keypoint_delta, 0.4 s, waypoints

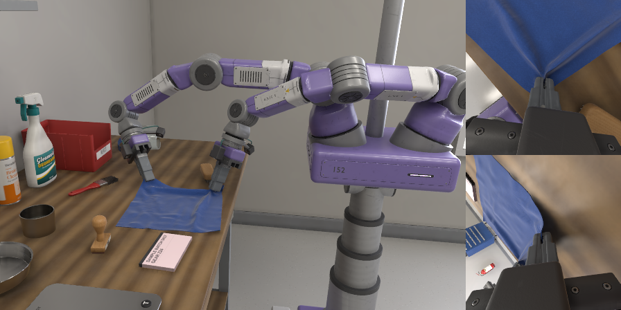R -235 472 1095, 41 73 -55, -43 69 58, 2. L -37 480 1065, -33 91 -24, -58 0 81, 2. Camera 1404, 1 34 94, 100 -3 0

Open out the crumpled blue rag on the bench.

R500507505499501502503495496 L501507501483500522515500478
